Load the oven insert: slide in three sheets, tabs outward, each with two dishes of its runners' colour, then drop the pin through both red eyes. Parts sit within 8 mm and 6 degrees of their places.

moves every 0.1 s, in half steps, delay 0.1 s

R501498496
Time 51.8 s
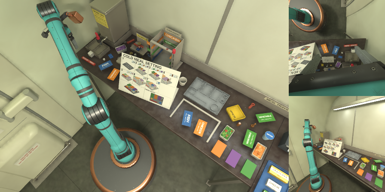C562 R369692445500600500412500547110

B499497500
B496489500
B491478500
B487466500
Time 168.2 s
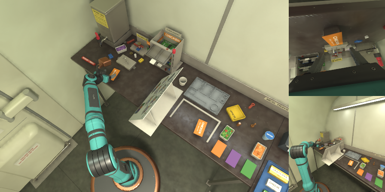C562 R415770446538560571412500547080

R510560509
R507558507
R504548504
R504538501
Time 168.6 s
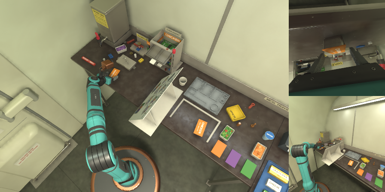C562 R417780449537559571411500546080

R503520500
hold
R500500497
R500498497500498500473
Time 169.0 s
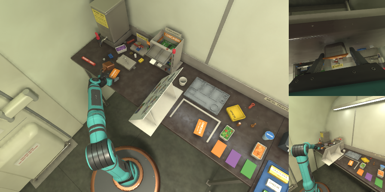C562 R417784449537559571411500546080

hold
hold
hold
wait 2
R500470497
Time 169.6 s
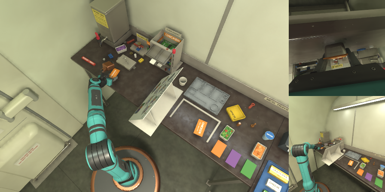C562 R417784449536560572411500545056

R503438497
R505400497501502501500
R514376496
R534362498504506498500
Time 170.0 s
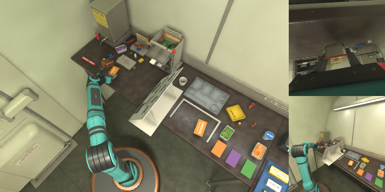C562 R418774449537560571411500546056

R552354498505508497500
R569350497507510495500
R576352498507512495500
R591360497508512494500
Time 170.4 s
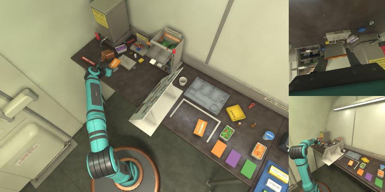C562 R426751449540558571413500549056

R606376498511514494500
R629410496511514494500
R647444497511516494500
R659478499509514492500
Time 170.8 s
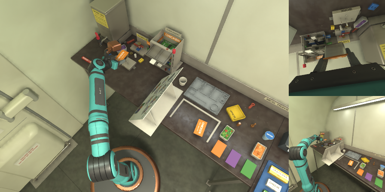C562 R444732449547553570417500556056

R663502497508514494500
R653520496507510495500
R634528496505508497500
R602526497
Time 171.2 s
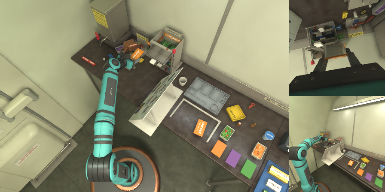C562 R470732449554549569421500561056

R572520497503504497500
R540510498
hold
hold
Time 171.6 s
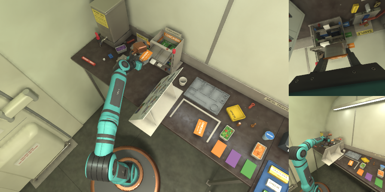C562 R482736449556547569422500563056

hold
R512504513
R526510531
R541514550499500501500
R547510558497500503500
